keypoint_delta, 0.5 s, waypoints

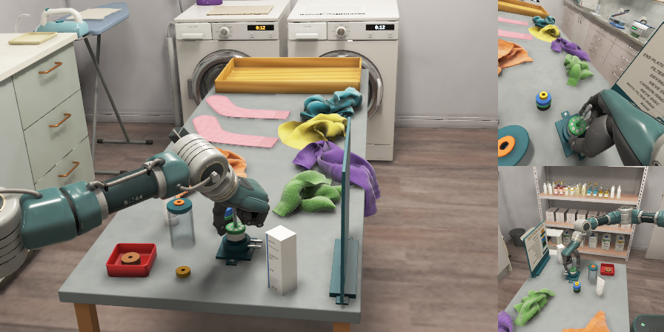R -51 574 1020, -18 94 28, 85 1 53, 27, tips 15 18 124, 15 76 125, 6 44 71, -10 40 63, -22 40 56. Base. Camera 629, -2 41 91, 100 5 0

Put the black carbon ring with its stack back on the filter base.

R497402510486500488519500509t500487500i500513500m499500502r500500503l501499503
